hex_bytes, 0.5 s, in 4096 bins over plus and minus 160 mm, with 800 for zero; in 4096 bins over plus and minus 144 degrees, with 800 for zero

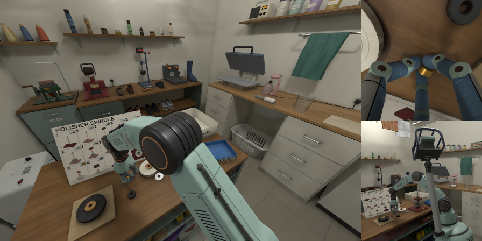R -267 586 367, 0 100 -1, -88 0 -48, 4, tips 0 -9 146, 8 4 147, -10 6 147. Base. Camera 613, 0 54 84, 100 0 0

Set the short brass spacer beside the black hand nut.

7EC80A8868027FE7F6FFF800800800800803801801802801800800800
